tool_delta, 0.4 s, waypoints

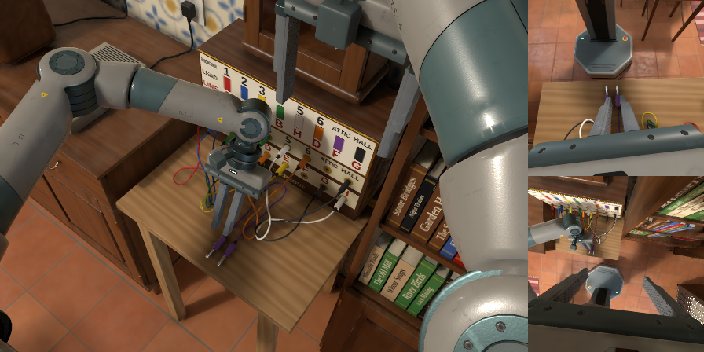R 92 367 374, 0 100 0, 80 0 -60, 128. L -66 844 514, -24 90 -35, -86 -4 51, 19. Base. Camera 917, 2 79 61, 100 -3 0

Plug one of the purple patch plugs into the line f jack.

R500500500 L479503554499503511500 B500500500
